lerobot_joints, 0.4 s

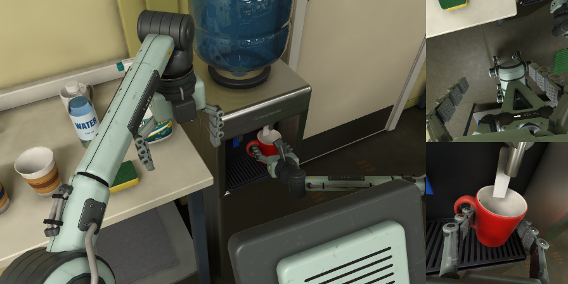R joints 74 54 -91 107 4 -65 -86, 723 -283 736, 91 -22 -35, -24 -97 -2, 77. L joints 157 15 -127 72 -29 104 -138, 475 82 1112, 0 0 -100, 0 -100 0, 116. Torso joints 193. Camera 40 210 1587, 65 -28 -71, -43 -90 -3
{"right_j1.pos": 73.6, "right_j2.pos": 54.4, "right_j3.pos": -90.8, "right_j4.pos": 107.2, "right_j5.pos": 4.4, "right_j6.pos": -65.5, "right_j7.pos": -85.9, "right_grip.pos": 66, "left_j1.pos": 156.5, "left_j2.pos": 15.5, "left_j3.pos": -126.8, "left_j4.pos": 71.8, "left_j5.pos": -28.6, "left_j6.pos": 103.6, "left_j7.pos": -138.0, "left_grip.pos": 100, "t1.pos": 192.9}

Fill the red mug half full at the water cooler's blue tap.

{"right_j1.pos": 72.6, "right_j2.pos": 58.1, "right_j3.pos": -87.8, "right_j4.pos": 108.5, "right_j5.pos": 6.9, "right_j6.pos": -56.8, "right_j7.pos": -81.1, "right_grip.pos": 55, "left_j1.pos": 156.6, "left_j2.pos": 15.5, "left_j3.pos": -126.8, "left_j4.pos": 71.9, "left_j5.pos": -28.6, "left_j6.pos": 103.6, "left_j7.pos": -138.0, "left_grip.pos": 100, "t1.pos": 193.0}
